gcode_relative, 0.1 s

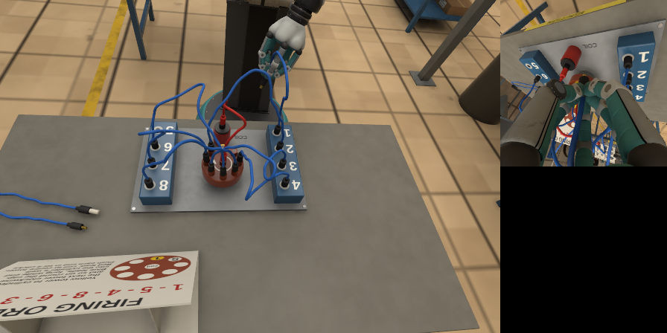R 552 5 1029, 33 -34 -88, 88 44 16, 4, tips 0 -9 145, 10 -3 146, 5 9 146, -6 9 146, -10 -4 146. Base. Camera 1203 -97 1537, -54 9 -84, -2 99 12

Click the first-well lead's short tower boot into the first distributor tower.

G91 G1 X13.8 Y-5.6 Z-8.1 A-0.3 B-0.3 C-0.5 S11.6
